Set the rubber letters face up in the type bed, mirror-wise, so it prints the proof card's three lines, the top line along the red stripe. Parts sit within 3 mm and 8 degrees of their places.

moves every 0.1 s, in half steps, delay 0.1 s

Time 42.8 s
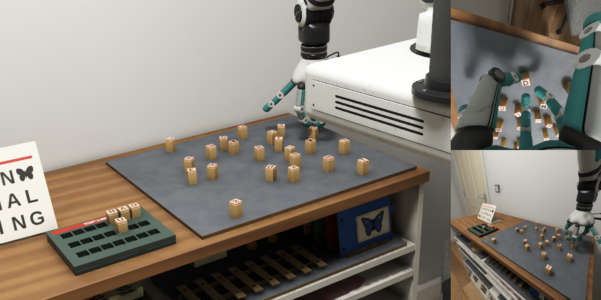C521 R546633638500600500487500401031t500476647i613463629m514519647r486519646l387463629e562494574

R501520499t500505500m497495500r502496500
R501510499t500505500m497495500r503497500
Rt500505500m497495500r503497500
Rt500505500m496495499r503496500
Rt500501500m497497499r503496500
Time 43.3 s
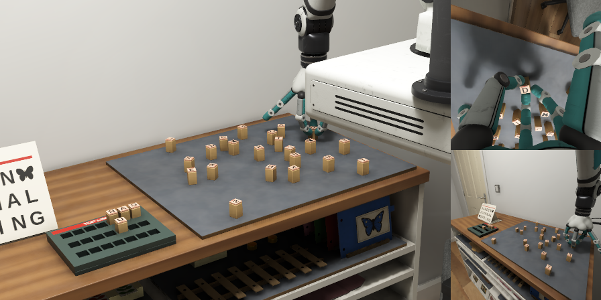C521 R546637638500600500487500401018t500484647i613463629m510513647r490515647l387463629e562496575

Rt500501499i499500501m499499499r500499499l501501501
Ri498501502
R501496499l502501501
R501476499l502500502
R500456497i498501501l502500502
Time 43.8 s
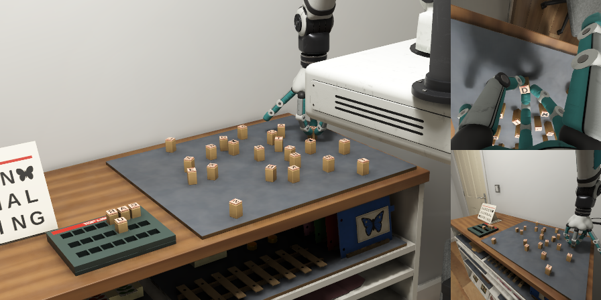C521 R546636638500600500487500401017t500484647i611464631m509512647r489514646l389464631e562494574

R496452493
R488458487i499500501l501500501
R465468465
R437476441500502500500l499500499
R416480420500512500500
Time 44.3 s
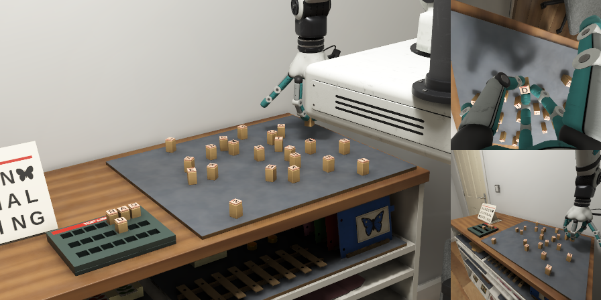C521 R541626633500600500487500401017t500484647i610464632m509512647r489514646l390464632e559485568

R402482411500524500500
R398486407500542500500
R396488408499558501500
R396490408499568501500
R396492411499570501500
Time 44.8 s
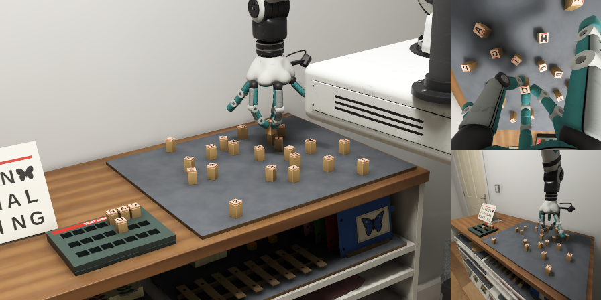C521 R514622609500600500453501412017t500484647i609464632m509512647r489514646l391465633e544477555

R396494411499570501500
R395496409499570501500r501499499
R396498408500570500500
R399500408500570500500
R399500408500570503500
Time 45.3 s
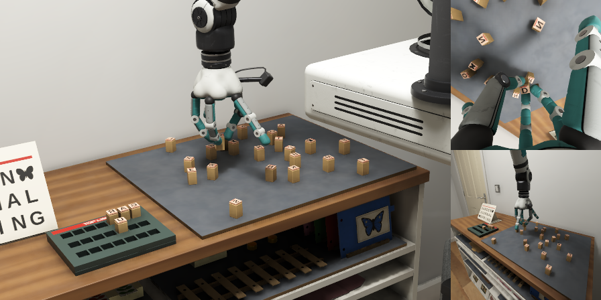C521 R489622587501600500412501452017t500484647i609464632m509512647r489514646l391465633e532477544

R399500408500570503500r501499500
R402500405499570501500
R402502403499570501500
R404502401500570503500
R406504401500568503500
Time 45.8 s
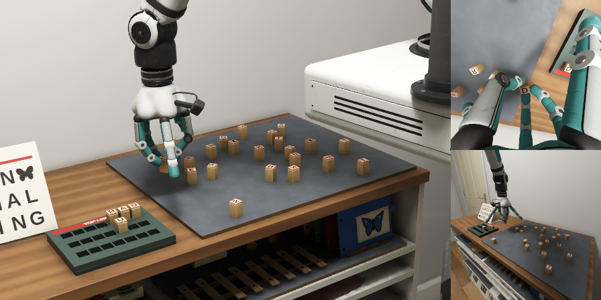C521 R462622561501600500401501515017t500484647i609464632m509512647r489514647l391465633e518480530

R412504404499558501500
R422504409499542501500
R438504427499524501500
R456508446499510501500
R479514471
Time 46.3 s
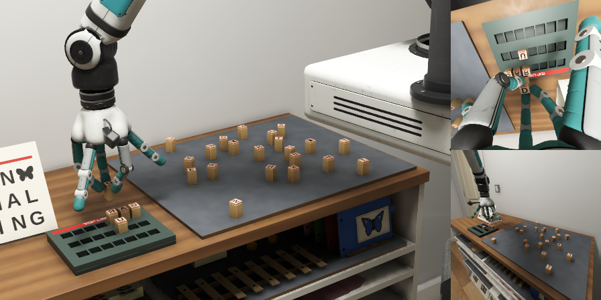C521 R438624535501600500418501557017t500484647i609464632m509512647r489514647l391465633e507489516

R495518488
R501512499
hold
R503498500
hold
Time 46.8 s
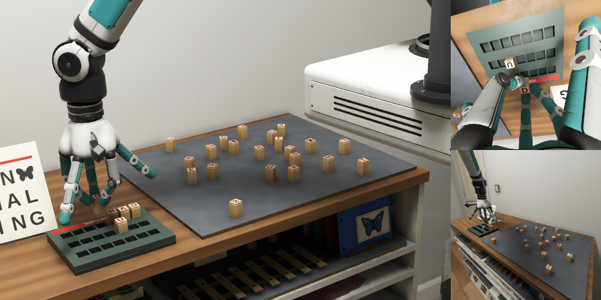C521 R436628532500600500418500557017t500484647i609464632m509512647r489514647l391465633e505492515

hold
hold
hold
R504498502
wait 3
R503510497501498501500
R503522497
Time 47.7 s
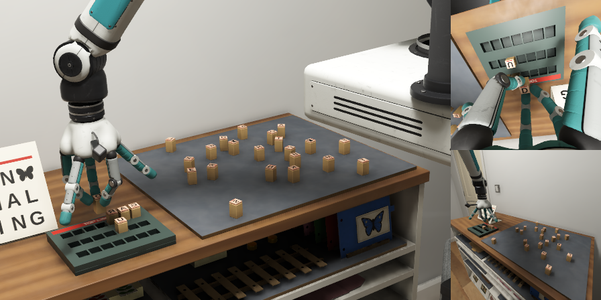C521 R436628533500600500418500557017t500484647i609464632m509512647r489514647l391465633e505492515

R504526499500498500500
R503522500
R503518500
R503516500
R501514501
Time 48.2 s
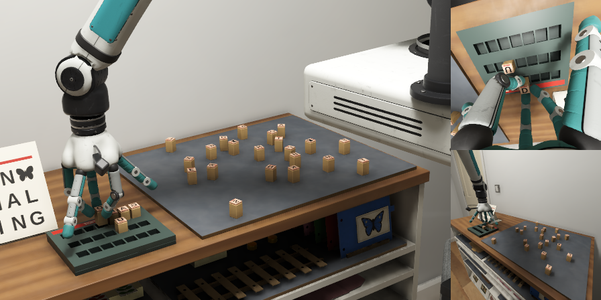C521 R436635532500600500417500556017t500484647i609464632m509512647r489514647l391465633e503496516

R503512500
R503506500
hold
hold
hold
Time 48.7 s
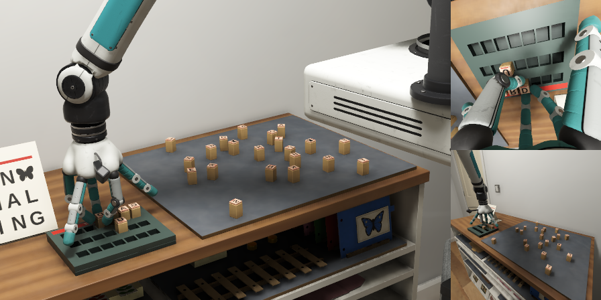C521 R436637533500600500417500556017t500484647i609464632m509512647r489514647l391465633e503498516

Rl499500499
Rt500500499r500499500l499500500
Rt500499500m500501500r500501500
R503496497m501501500r499501500l499500499
Rt500498500m501502500r499502500l500499500
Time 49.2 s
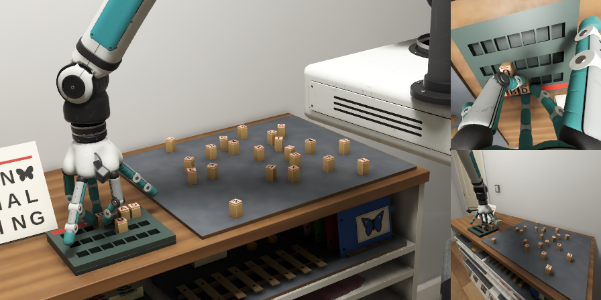C521 R436637533500600500417500556018t500483646i609464632m509512647r489514647l392465633e503498516

R503494500t500498500m501502500
R503492500t500495500i501500499m504505500r497504500l499499499
R503486500t500493500i502499498m505506500r496505500l498500498
R503476500i503499497r497504500l497500497
R506464503500498500500t500497500m502503500r499502500l496499497
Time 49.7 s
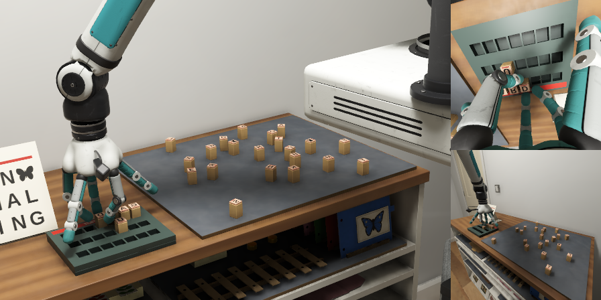C521 R436635532500600500417500556030t500477647i610464631m513518647r486519647l391464633e503496516

R515460519500488500500
R527462535501472501500i501500499
R534468542503452500500
R534472542503436500500
R535474541503428497500
